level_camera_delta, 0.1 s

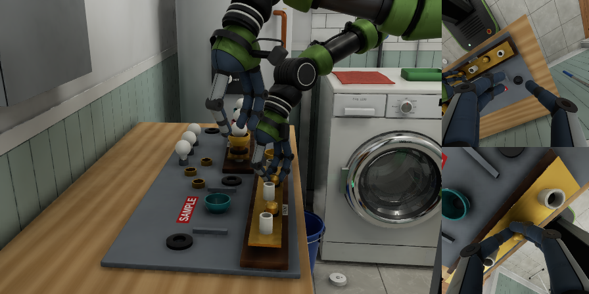R 107 394 926, 0 100 0, 77 0 64, 5, tips 0 -12 142, 12 -1 140, -12 21 147. L 22 199 688, 0 100 0, -67 0 -75, 33, tips 0 25 145, 12 -25 147, -12 -25 147. Base. Camera 470, 0 33 94, 100 1 0

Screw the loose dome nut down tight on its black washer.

R503502498500500500495t500499500i500501500m500501500 L500500500500500500501t500500500i500500500m500500500 B500500500
